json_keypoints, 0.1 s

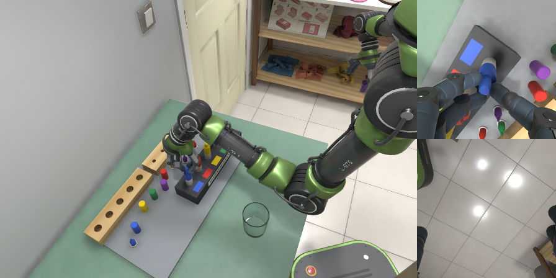R 660 -186 82, 0 0 -100, 100 0 0, 126, tips 0 -75 146, 12 74 147, -12 74 147. L 375 587 136, -3 -7 -100, 24 97 -7, 4, tips 0 11 146, 12 -14 147, -12 -6 146. Base. Camera -204 572 935, 64 -8 -76, -20 -98 -8
{"right": {"points": [660.3, -185.6, 201.8, 586.9, -185.8, 82.0, 733.0, -185.8, 81.6], "thumb": [0.0, -74.8, 145.6], "index": [11.5, 73.6, 146.7], "middle": [-11.5, 73.6, 146.7]}, "left": {"points": [378.5, 595.4, 255.7, 378.2, 598.8, 135.1, 372.3, 575.4, 136.9], "thumb": [0.0, 11.4, 145.9], "index": [11.5, -13.6, 147.4], "middle": [-11.5, -6.2, 145.8]}, "base": [0.0, 0.0, 0.000]}

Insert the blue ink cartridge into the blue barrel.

{"right": {"points": [660.5, -185.5, 201.8, 587.0, -185.6, 82.1, 733.1, -185.6, 81.6]}, "left": {"points": [378.1, 594.8, 254.1, 378.8, 601.8, 133.3, 371.2, 571.5, 135.5], "thumb": [0.0, 15.4, 144.9], "index": [11.5, -17.6, 146.4], "middle": [-11.5, -11.2, 145.8]}, "base": [0.0, -0.1, 0.000]}
